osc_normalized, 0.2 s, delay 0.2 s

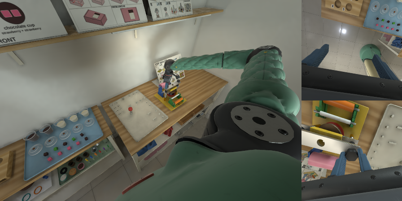R 628 -626 209, 0 0 -100, -49 87 0, 29. L 625 634 594, 0 0 -100, 0 -100 0, 110. Base. Head -38 47. Camera 123 -49 829, 54 -42 -73, -61 -79 0

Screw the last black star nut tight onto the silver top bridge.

[0.000, 0.000, 0.000, -0.003, -0.002, -0.583, 0.97, 0.000, 0.000, 0.000, 0.000, 0.000, 0.000, -1.00, 0.000, 0.000, 0.000, 0.000, 0.000]
